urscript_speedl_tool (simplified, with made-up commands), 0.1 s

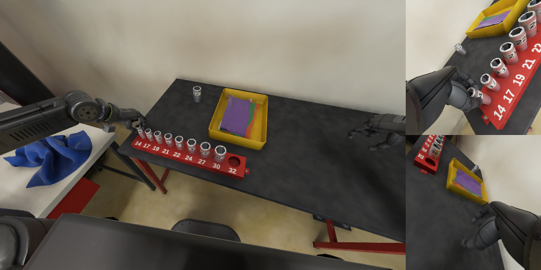R 466 324 229, 11 99 8, -61 0 80, 25, tips 12 13 105, 13 66 105, 5 37 62, -8 34 56, -18 33 50. L -259 418 358, 0 100 0, -61 0 -79, 15, tips 13 -26 104, 19 -52 105, 5 -53 105, -9 -35 47, -19 -35 43. Base. Head 8 52. Camera 502, 0 79 61, 100 0 0

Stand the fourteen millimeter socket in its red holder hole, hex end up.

right: speedl(in_tool([0.000, 0.000, 0.000, 0.00, 0.00, 0.00]), a=5)
right: rq_move(176)
right: set_thumb([0.000, 0.000, 0.000])
right: set_index([0.000, 0.000, 0.000])
right: set_middle([0.000, 0.000, 0.000])
right: set_ring([0.000, 0.000, 0.000])
right: set_little([0.000, 0.000, 0.000])
left: speedl(in_tool([-0.003, 0.002, 0.023, 0.00, 0.00, 0.00]), a=5)
left: rq_move(254)
left: set_thumb([0.000, 0.000, 0.000])
left: set_index([0.000, 0.000, 0.000])
left: set_middle([0.000, 0.000, 0.000])
left: set_ring([0.000, 0.000, 0.000])
left: set_little([0.000, 0.000, 0.000])
set_base([0.000, 0.000, 0.00])
set_head([0.00, 0.00])
